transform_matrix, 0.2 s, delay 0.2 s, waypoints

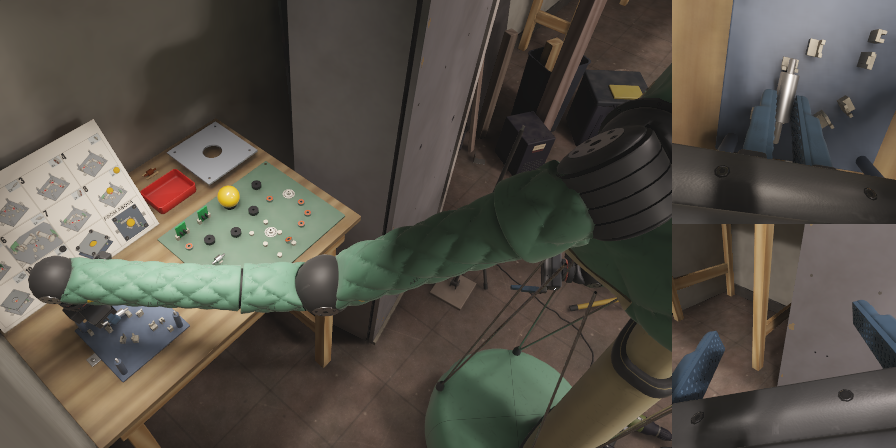R 243 -120 693, 80 58 -14, 59 -73 34, 110. L 733 811 909, 2 -25 -97, -100 -8 0, 14. Base. Camera -17 894 1983, 44 -45 -78, -69 -72 3
right matrix: -0.095 0.593 0.799 0.243 0.360 -0.728 0.583 -0.120 0.928 0.343 -0.144 0.693; gripper: 0.110
left matrix: 0.076 -0.997 0.021 0.733 -0.966 -0.079 -0.246 0.811 0.247 -0.002 -0.969 0.909; gripper: 0.014
base: 0.000 0.000 0.000

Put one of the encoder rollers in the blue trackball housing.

right matrix: -0.105 0.596 0.796 0.243 0.362 -0.723 0.589 -0.120 0.926 0.350 -0.140 0.693
left matrix: 0.077 -0.997 0.024 0.733 -0.954 -0.080 -0.289 0.809 0.290 0.000 -0.957 0.906; gripper: 0.000
